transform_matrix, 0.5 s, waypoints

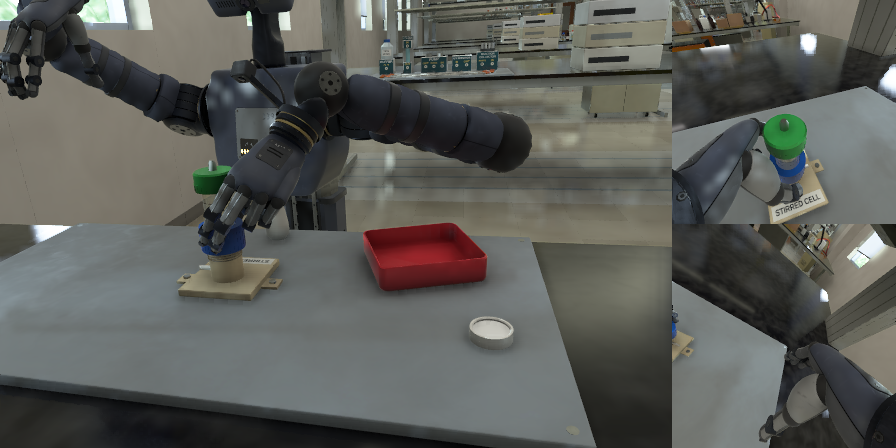R 517 -71 261, 0 0 -100, 100 0 0, 96, tips 15 -12 123, 21 106 124, 4 106 125, -13 107 122, -28 104 102. L 557 206 78, 8 -51 -85, -98 -18 1, 62, tips 15 -8 125, 24 -86 126, 6 -86 126, -10 -41 59, -21 -39 53. Camera 1058 588 301, -86 -38 -35, -39 92 -6
right matrix: 0.000 1.000 0.000 0.517 1.000 0.000 0.001 -0.071 0.001 0.000 -1.000 0.261; gripper: 0.096; thumb: 0.015 -0.012 0.123; index: 0.021 0.106 0.124; middle: 0.004 0.106 0.125; ring: -0.013 0.107 0.122; little: -0.028 0.104 0.102
left matrix: 0.158 -0.984 0.083 0.557 -0.840 -0.178 -0.513 0.206 0.520 0.011 -0.854 0.078; gripper: 0.062; thumb: 0.015 -0.008 0.125; index: 0.024 -0.086 0.126; middle: 0.006 -0.086 0.126; ring: -0.010 -0.041 0.059; little: -0.021 -0.039 0.053

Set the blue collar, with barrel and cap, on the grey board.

right matrix: 0.000 1.000 -0.001 0.518 1.000 0.000 0.001 -0.071 0.001 -0.001 -1.000 0.261
left matrix: -0.551 -0.756 -0.353 0.562 -0.644 0.654 -0.396 0.205 0.531 0.009 -0.848 0.079; index: 0.024 -0.085 0.126; middle: 0.006 -0.086 0.125; ring: -0.010 -0.041 0.063; little: -0.021 -0.039 0.057
